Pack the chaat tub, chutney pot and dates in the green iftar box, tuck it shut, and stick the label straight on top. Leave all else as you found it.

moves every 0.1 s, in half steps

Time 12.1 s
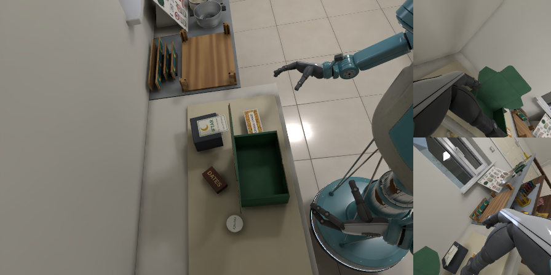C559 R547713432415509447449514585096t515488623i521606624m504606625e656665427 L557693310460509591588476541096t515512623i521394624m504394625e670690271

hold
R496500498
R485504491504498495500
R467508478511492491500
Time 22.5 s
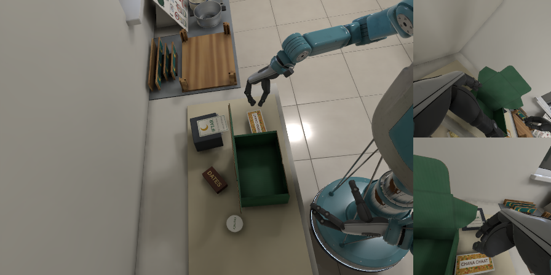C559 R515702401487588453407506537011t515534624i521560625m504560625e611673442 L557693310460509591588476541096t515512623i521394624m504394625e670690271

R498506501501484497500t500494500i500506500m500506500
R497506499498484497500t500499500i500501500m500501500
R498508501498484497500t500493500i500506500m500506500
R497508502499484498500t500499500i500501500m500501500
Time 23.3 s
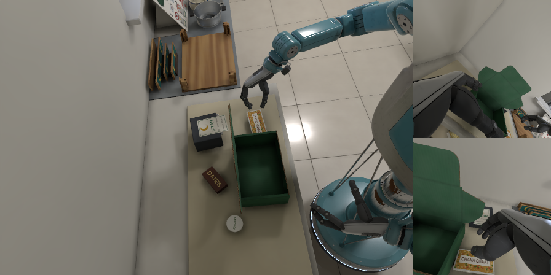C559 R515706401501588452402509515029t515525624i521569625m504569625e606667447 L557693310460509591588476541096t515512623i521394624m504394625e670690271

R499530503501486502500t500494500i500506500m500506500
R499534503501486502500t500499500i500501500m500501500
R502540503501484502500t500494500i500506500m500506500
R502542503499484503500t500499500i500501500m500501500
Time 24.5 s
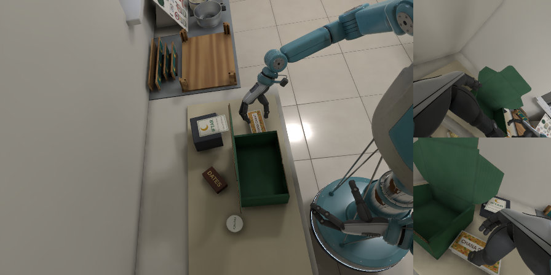C559 R515729403513588455401506485054t515513625i521581626m504582625e601668446 L557693310460509591588476541096t515512623i521394624m504394625e670690271

R500510500t500488500i500511500m500511500
hold
hold
hold
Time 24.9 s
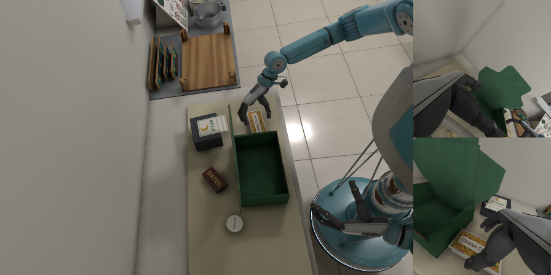C559 R515730403512588455401506485076t515501625i521592626m504592625e601669445 L557693310460509591588476541096t515512623i521394624m504394625e670690271

hold
R500516500
R501532502t500501500i500499500m500499500
R500538500t500504500
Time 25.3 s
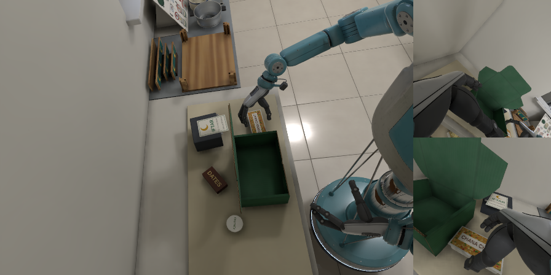C559 R516734403513588455401507485076t515501625i521592626m504592625e600670444 L557693310460509591588476541096t515512623i521394624m504394625e670690271

R500536500t500502500m500498500
R500534500t500502500m500499500
R501532502t500505500i500496500m500497500
R500520500t500501500i500501500m500499500
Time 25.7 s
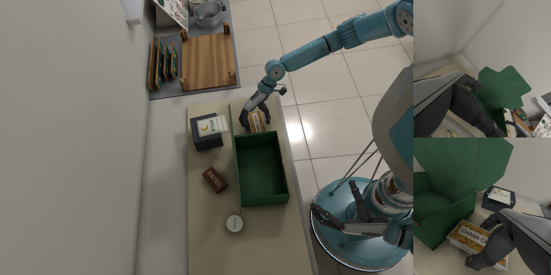C559 R516741403513588455401507485069t515506625i521589626m504590625e600673441 L557693310460509591588476541096t515512623i521394624m504394625e670690271

Rt500505500i500498500m500498500
Rt500498500i500500499m500501500
Rt500501500i500499500m500497500
Rt500504500i500495500m500495500
Rt500504500i500494500
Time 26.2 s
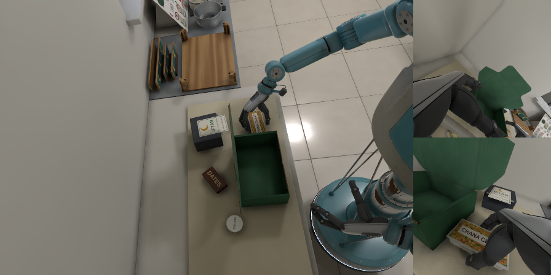C559 R515741403513588455401506485066t515507625i521588625m504587625e599673440 L557693310460509591588476541096t515512623i521394624m504394625e670690271

Rt500504500i500495500m500495500
Rt500504500i500495500m500495500
Ri500495500m500495500
Rt500504500i500495500m500495500
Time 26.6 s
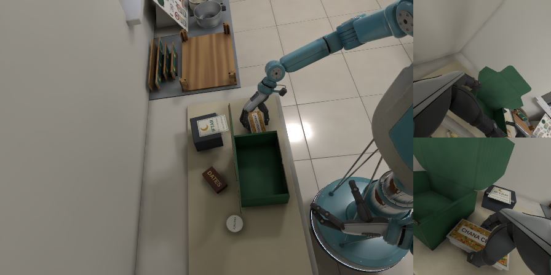C559 R515741403512588455401506485055t515512625i521581625m504582625e599673440 L557693310460509591588476541096t515512623i521394624m504394625e670690271

Rt500499500i500499500m500499500
Rt500504500i500498500
Rt500509499i500496499m500499499
Rt501512499i500495499m500497499
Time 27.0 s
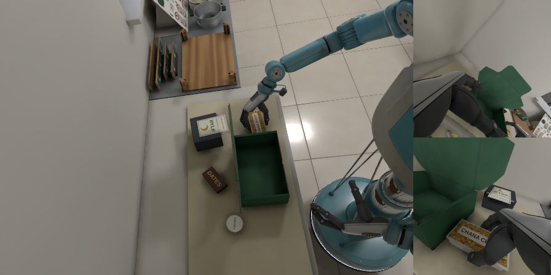C559 R516742403513588455401506485052t515513624i521580625m504581625e599673440 L557693310460509591588476541096t515512623i521394624m504394625e670690271

Rt501510499
Rt501510499i500492500m500495500
hold
Rm500495499
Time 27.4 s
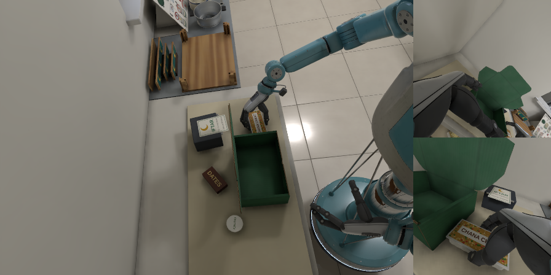C559 R515741403512588455401506485051t515514624i521580626m504580626e599673440 L557693310460509591588476541096t515512623i521394624m504394625e670690271

hold
R500490500
R500472500
R499460503500504500500
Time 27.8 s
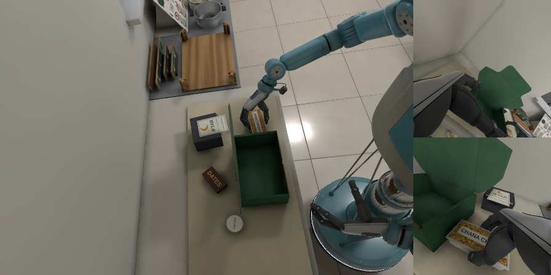C559 R515738403512588455401506485051t515514624i521579626m504580625e600672441 L557693310460509591588476541096t515512623i521394624m504394625e670690271

R499458506500514500500
R498460508500522500500
R497460511500526500500
R498468508500520500500
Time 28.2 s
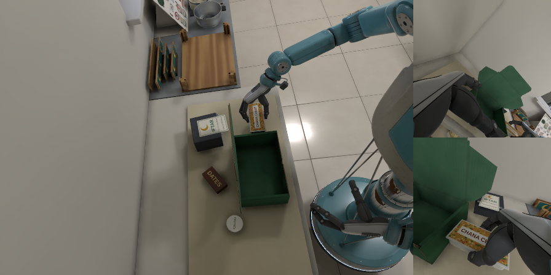C559 R515730405505589454400506501051t515514624i521579626m504580625e604670444 L557693310460509591588476541096t515512623i521394624m504394625e670690271

R500484504500510500500
hold
hold
hold
R497474507500512500500
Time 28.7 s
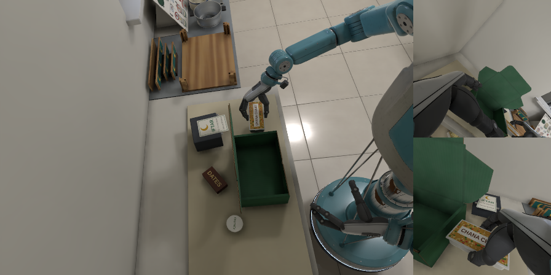C559 R515729405504589454400506503051t515514624i521579626m504580625e606670445 L557693310460509591588476541096t515512623i521394624m504394625e670690271

R496450509500526500500
R499430506500534500500
R501422497500536500500
R505420485500538500500
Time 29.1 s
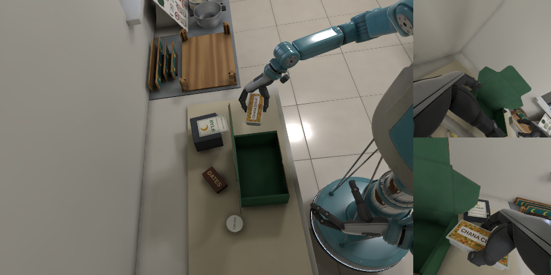C559 R514716406494589454403506524051t515514624i521579626m504580625e611672443 L557693310460509591588476541096t515512623i521394624m504394625e670690271

R510424470500538500500
R516430453500538500500
R520436441500538500500
R519446432500538500500
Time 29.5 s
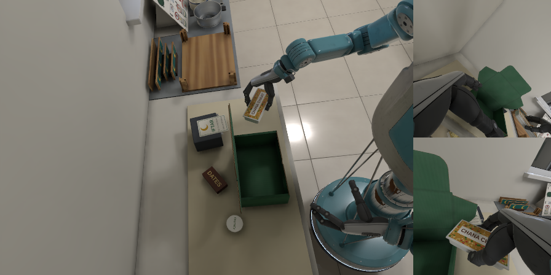C559 R517701397482589458414506550051t515514624i521579626m504580625e611679434 L557693310460509591588476541096t515512623i521394624m504394625e670690271

R518458426500538500500
R515470425500538500500
R511482427500538500500
R507494432499536498500e462528415
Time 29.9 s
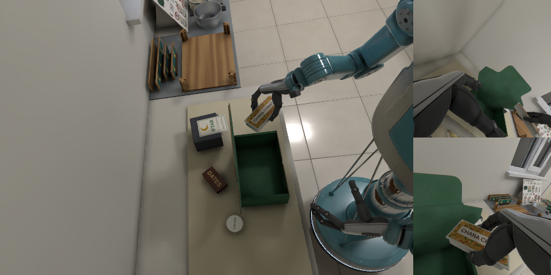C559 R519695383470589464431506572051t515514624i521579626m504580625e604688417 L557693310460509591588476541096t515512623i521394624m504394625e670690271

R502504438499536498500e466522418
R495518447500538500500e474516420
R489528452500538500500e482514422
R485540457500538500500e486508428
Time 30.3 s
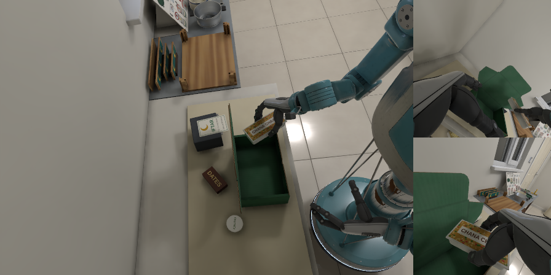C559 R518698371462588473453506588051t515514624i521579626m504580625e598692400 L557693310460509591588476541096t515512623i521394624m504394625e670690271

R482550464500536500500
R479564470500536500500
R480578475500538500500
R480588479500536500500
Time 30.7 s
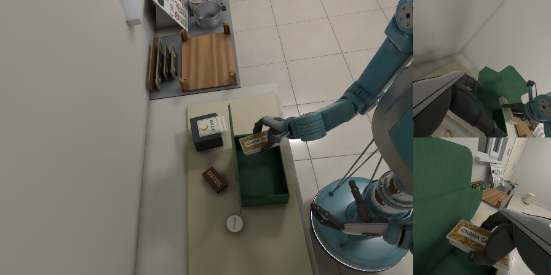C559 R514711365456589484478506597051t515514624i521579626m504580625e597692387 L557693310460509591588476541096t515512623i521394624m504394625e670690271

R483594484500530500500e492496460
R489590490500524500500e487496480
R497582495500518500500e482496497
R499570498500512500500e485498502
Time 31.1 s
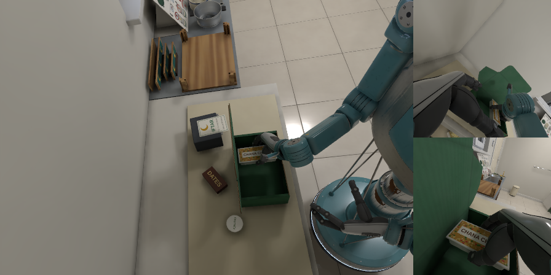C559 R511730363454589493496506600051t515514624i521579626m504580625e594691381 L557693310460509591588476541096t515512623i521394624m504394625e670690271

R499560503e494498501
R500546500e499500498
R500534500498500501500t501508499i499495499m500497499e499500498
R500518500t500503500i500498500m500499500
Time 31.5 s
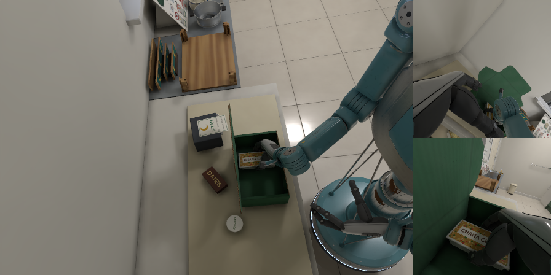C559 R511740363454588494499506600051t515513624i521579626m504580625e593691381 L557693310460509591588476541096t515512623i521394624m504394625e670690271

Rt500499500i500501500m500501500
Rt500499500i500501500m500501500
Rt500498500i500502500m500502500
R500500500t500498500i500503500m500503500
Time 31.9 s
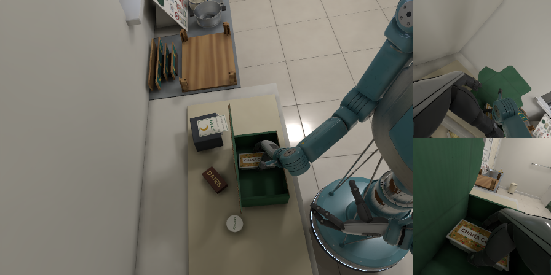C559 R511741363454588494499506600055t515511624i521581626m504581625e593691381 L557693310460509591588476541096t515512623i521394624m504394625e670690271

Rt500495500i500506500m500506500
Rt500495500
hold
Rt500499500
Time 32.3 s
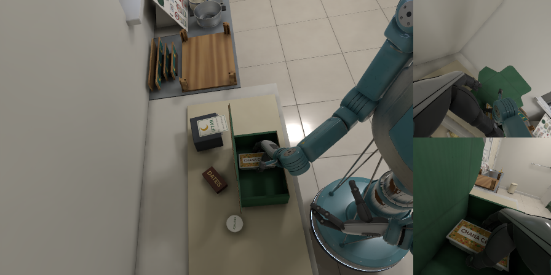C559 R511741363454588494499506600066t515506624i521587626m504587625e593691381 L557693310460509591588476541096t515512623i521394624m504394625e670690271

hold
hold
R500476500
R500450500
R500430500498490501500
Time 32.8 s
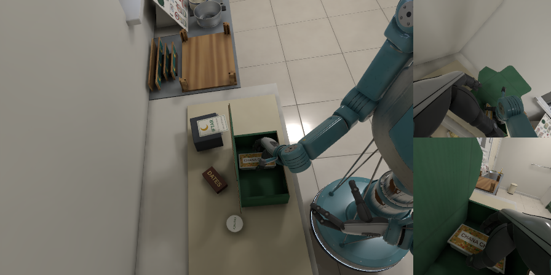C559 R511734363454588493498507600066t515506624i521587626m504587625e594691381 L557693310460509591588476541096t515512623i521394624m504394625e670690271

R498420501497478502500i500501500
R498412504497468502500e505504546
R496408509495462503500e497500556
R494408520495460503500e495498564
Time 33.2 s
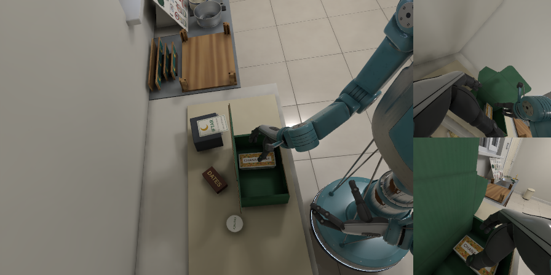C559 R511716364455587479475510596066t515506624i521588626m504587625e595692390 L557693310460509591588476541096t515512623i521394624m504394625e670690271

R492410536493460504500t500499500m500501500e493494568
R487412548492460502500e489490573
R486414558492460502500e484484578
R482414563493462504500e481478580
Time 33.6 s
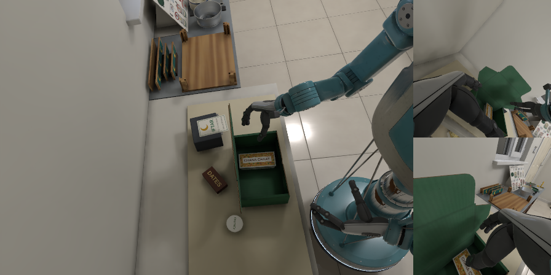C559 R509697373462585463448514584067t515506624i521588626m504588625e593690405 L557693310460509591588476541096t515512623i521394624m504394625e670690271

R480416566495462503500
R475420567495460503500
R472424569493460504500
R469428568493460504500
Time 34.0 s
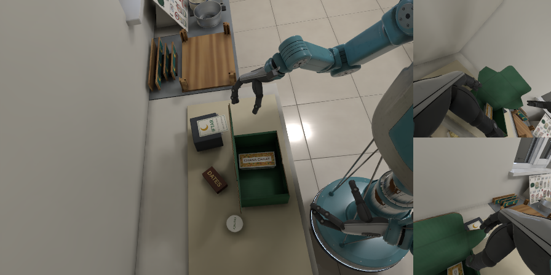C559 R504681387472582450426515566067t515506624i521588626m504588625e588683420 L557693310460509591588476541096t515512623i521394624m504394625e670690271

R468432567493462504500
R471444553495468503500
R481462538495476503500
R491480520
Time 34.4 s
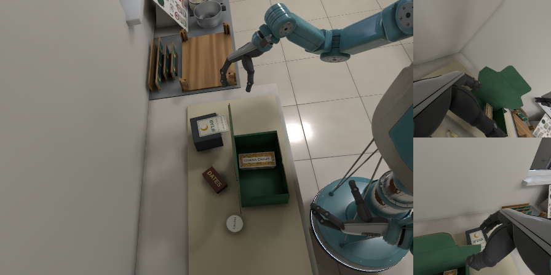C559 R499670397481579442414515549067t515506624i521588626m504588625e583676430 L557693310460509591588476541096t515512623i521394624m504394625e670690271

R497494507498496501500
hold
hold
hold
B499498502
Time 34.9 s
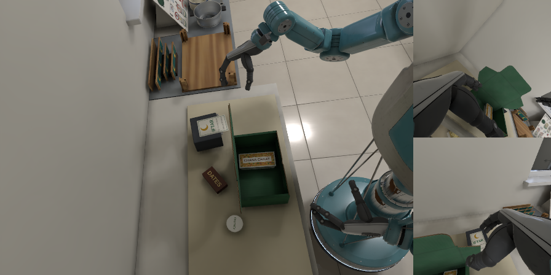C559 R499670397481579442414515548067t515506624i521588626m504588625e583676431 L557693310460509591588476541096t515512623i521394624m504394625e670690271

B495491508
B491481517
B486470526
B482461534
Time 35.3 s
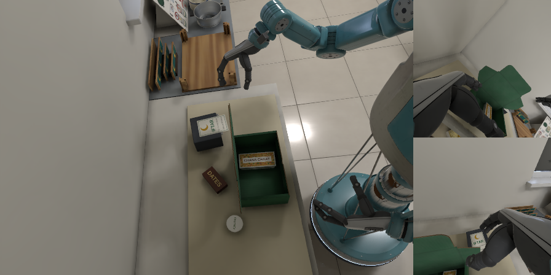C559 R497670398484579441411515544067t515506624i521588626m504588625e579676436 L559693314456509589586476545096t515512623i521394624m504394625e674690281

B478454541
B476448546
B474444550
B474441552
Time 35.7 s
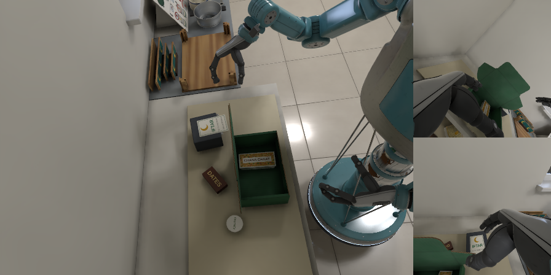C559 R492670403492579440406515532067t515506624i521588626m504588625e568676451 L565693328444509582579476556096t515512623i521394624m504394625e683690311

R498500501 B473440553
B474441552
B475444550
B477448546
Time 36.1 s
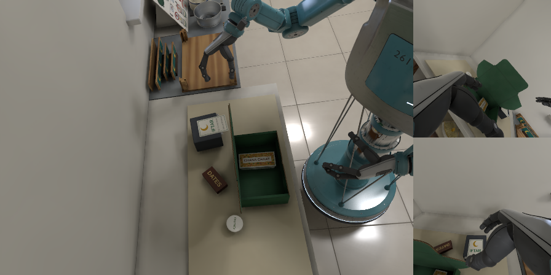C559 R485670408502579439402515516067t515506624i521588626m504588625e553676467 L569693345432509572569476568096t515512623i521394624m504394625e689690346

B479455540
B482463534
B486471526
B491481517
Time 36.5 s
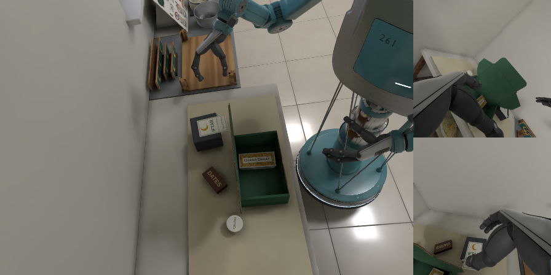C559 R480670410509579440401515506067t515506624i521588626m504588625e541676476 L570693357424509565561476575096t515512623i521394624m504394625e689690370

B496491508
R501500497502500499500
hold
hold
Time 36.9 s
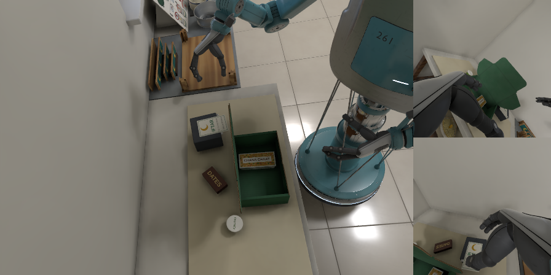C559 R479670410510580440401515504067t515506624i521588626m504588625e539675477 L570693358423509564560476576096t515512623i521394624m504394625e689690374

hold
hold
hold
hold
R500504500 L500504500
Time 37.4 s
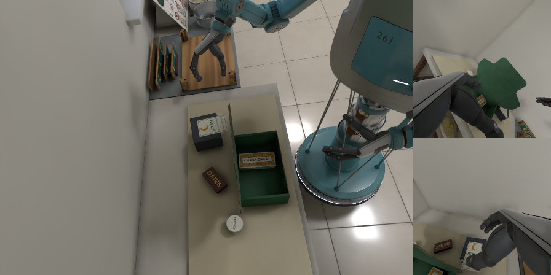C559 R479670410510580440401515504067t515506624i521588626m504588625e539675477 L570693358423509564560476576096t515512623i521394624m504394625e689690373

R500516500e501516497 L500514500e503514493
R500530500e500532496 L500528500e503528489
R499542498e499544494 L500542500e504540488
R499550498e501548494 L499550498e505540485
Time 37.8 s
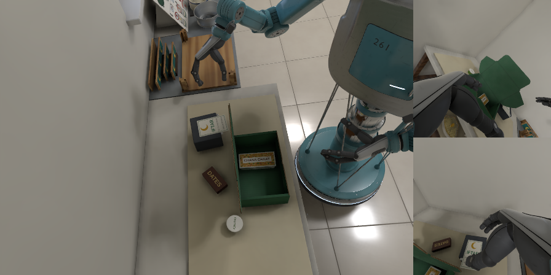C559 R479677410510580440401516505067t515506624i521588626m504588625e539681476 L570700358423509564560476576096t515512623i521394624m504394625e690694372

R500556500e505550497 L500556500e505540485
R500552500e503548498 L500550500e503540489
R500544500e498546497 L500544500e502540492
R500542500e495544496 L500542500502500499500e501540494
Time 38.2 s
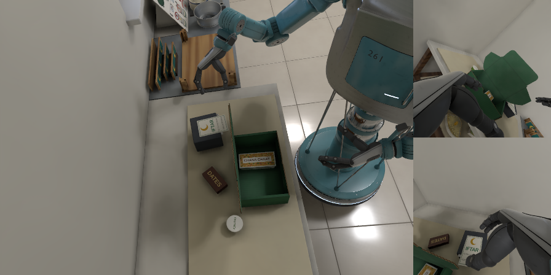C559 R479687410510580440401516505067t515506624i521588626m504588625e540691476 L570711358423509564560476576096t515512623i521394624m504394625e691703369

R500542500502500499500e496544498 L500544500e501540494
R500544500e498544497 L500544500e501540494
R500542500500500500500e498544497 L500544500e501540494
R500542500e499546498 L500542500e501540494
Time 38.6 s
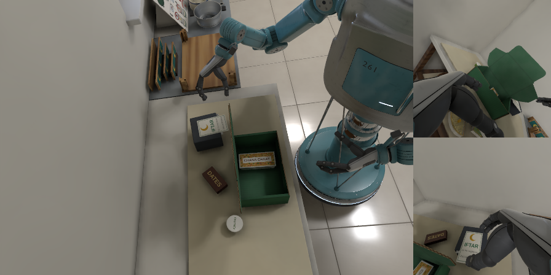C559 R479697410510580441401516505067t515506624i521588626m504588625e540701475 L570720358423509564560475576096t515512623i521394624m504394625e691711368

R500544500e499546498 L500542500e503540493
R500544500e498546497 L500542500e503540493
R500542500e498546497 L500542500e503540493
R500540500e496546498 L500542500e501538494
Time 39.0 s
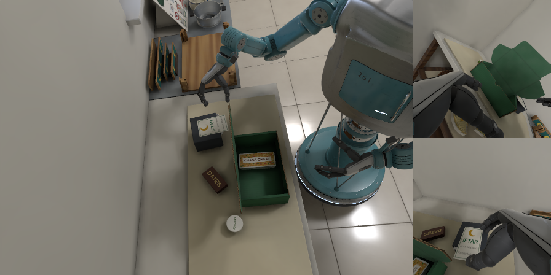C559 R479706410510580441401516505067t515506624i521588626m504588625e539711475 L570729358423509564560475576096t515512623i521394624m504394625e691719367

R500536500e496544498 L500536500498500501500e502538496
R500528500e491540496 L500528500e500538500
R500514500e492524498 L500514500e500524500
R501502502
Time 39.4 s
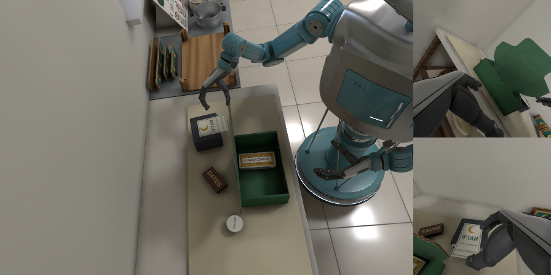C559 R479710410510580440401516505067t515506624i521588626m504588625e538718474 L570733358423509564560476576096t515512623i521394624m504394625e691727367

hold
hold
R499504498500500500500
hold
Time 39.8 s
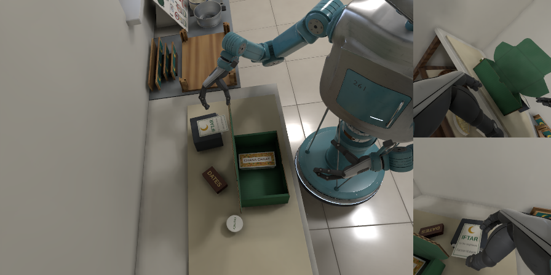C559 R479710410510580440401516505067t515506624i521588626m504588625e538718474 L570733358423509564560476576096t515512623i521394624m504394625e691726366

R499500498500498500500
R488486496501486502500
R475472490504474502500
R463462474509468499500
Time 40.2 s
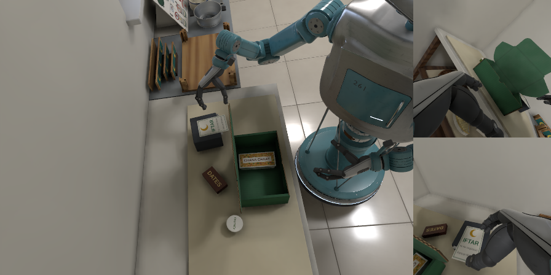C559 R476706408516581444401515493067t515506624i521588626m504588625e533715474 L570733358423509564560476576096t515512623i521394624m504394625e691726366

R457464454515468498500
R460480428513468499500
R466502406508466502500
R474524394498464504500
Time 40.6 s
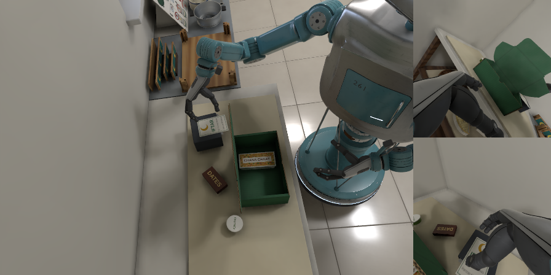C559 R469704393529585456406517470067t515506624i521588626m504588625e517704467 L570733358423509563560476576096t515512623i521394624m504394625e691726366

R482540391490462504500
R490550393486462504500
R494556395484462505500
R495562397483464506500
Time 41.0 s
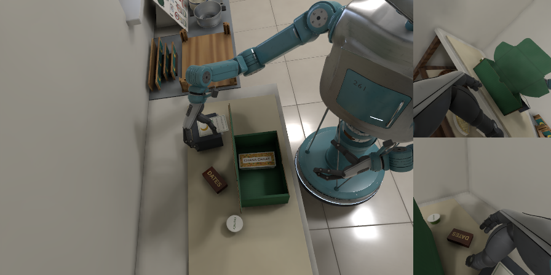C559 R467714372539582458418511444067t515506624i521588626m504588625e514704453 L570733358423509564560476576096t515512623i521394624m504394625e691726366

R497564401482464504500
R501566406482466504500
R501564415484470505500
R503556440488478503500
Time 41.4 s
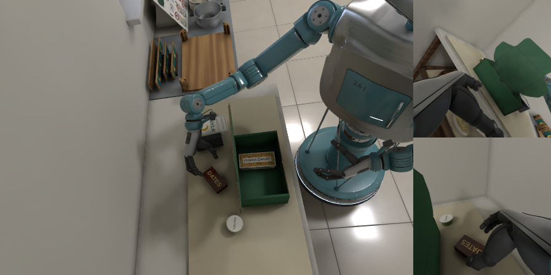C559 R467726354547578459433502426067t515506624i521588626m504588625e515705437 L570733358423509563560476576096t515512623i521394624m504394625e691726366

R502544466492488502500
R502526487
hold
hold
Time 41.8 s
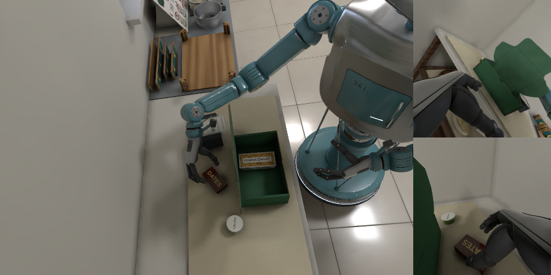C559 R467731351548578459435499424067t515506624i521588626m504588625e515705433 L570733358423509564560476576096t515512623i521394624m504394625e691726366

hold
R498516501
R498532501
R499540503
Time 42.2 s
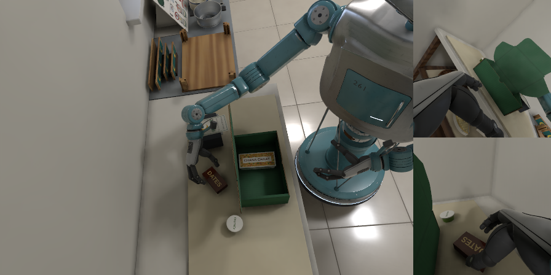C559 R467735351548578459435499424067t515506624i521588626m504588625e516705433 L570733358423509564560476576096t515512623i521394624m504394625e691726366

R498538501
R500536500
R502530499
R500518500
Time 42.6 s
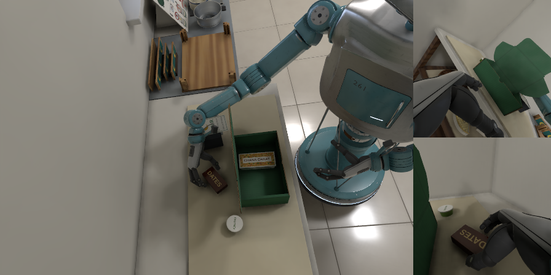C559 R467742351548578458435499424067t515506624i521588626m504588625e517706432 L570733358423509564560476576096t515512623i521394624m504394625e691726366

R500508500
hold
Rt500503500i500498500m500497500
Rt500505500i500496500m500495500
Rt500505500i500496500m500495500
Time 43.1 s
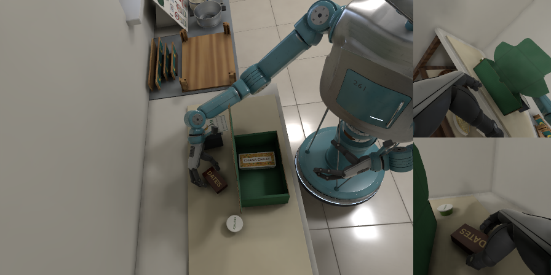C559 R467742351548578458435499424063t515508624i521586626m504586625e517706431 L570733358423509564560476576096t515512623i521394624m504394625e691726366

Rt500505500i500496500m500495500
Rt500505500i500495500m500495500
Ri500495500m500495500
Rt500504500i500495500m500495500
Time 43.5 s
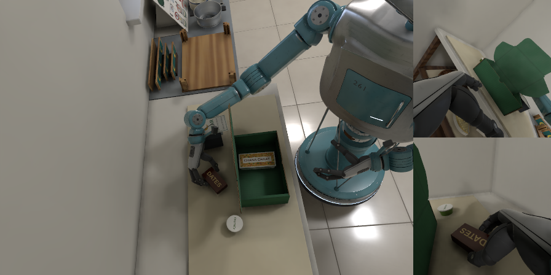C559 R467742351548578459435499424052t515513624i521580626m504579625e517706431 L570733358423509564560476576096t515512623i521394624m504394625e691726366

Rt500504500i500495500m500495500
Rt500499500i500500499m500495500
Ri500501500m500495500
Rt500504500i500497500m500500499
